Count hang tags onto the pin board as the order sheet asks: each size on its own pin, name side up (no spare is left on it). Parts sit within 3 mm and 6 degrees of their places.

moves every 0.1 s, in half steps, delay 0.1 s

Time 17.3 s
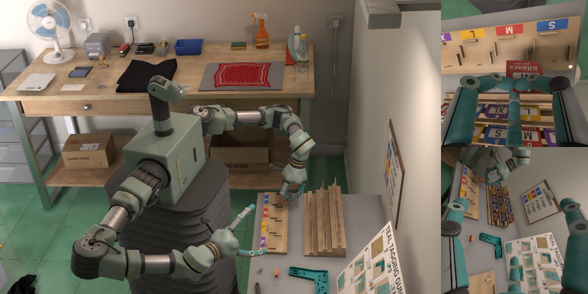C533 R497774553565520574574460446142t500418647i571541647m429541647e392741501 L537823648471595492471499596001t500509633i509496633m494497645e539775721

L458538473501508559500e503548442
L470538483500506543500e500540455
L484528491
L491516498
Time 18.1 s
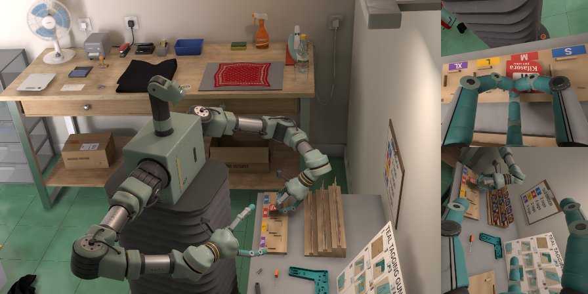C533 R497774553565520574574460446142t500418647i571541647m429541647e392741501 L529830642436577495479489597001t500509633i509496633m494497645e539783711

L502504502504500501500
L502510502507500503500
L502512502507500503500
L502510502
L500508502
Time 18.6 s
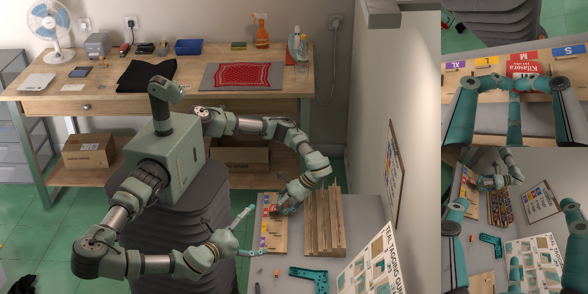C533 R497774553565520574574460446142t500418647i571541647m429541647e392741501 L529832642435576497479486597001t500509633i509496633m494497645e540783709

L498508502
L498510502
L498510502
hold
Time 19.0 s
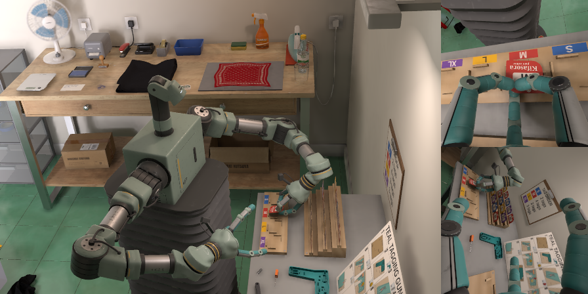C533 R497774553565520574574460446142t500418647i571541647m429541647e392741501 L529833642435576497479485597001t500509633i509496633m494497645e539784709

hold
L498500502
hold
hold
Lm498499500
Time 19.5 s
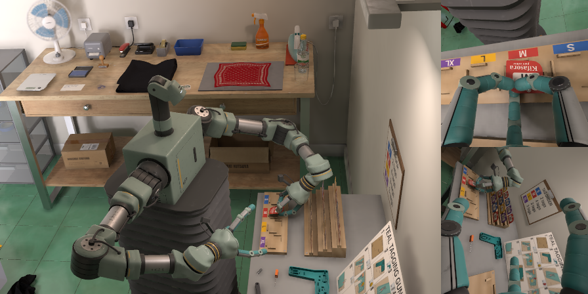C533 R497774553565520574574460446142t500418647i571541647m429541647e392741501 L529834642435576497479485597001t500509633i509496633m494497645e539785708

hold
hold
Lm498499500
hold
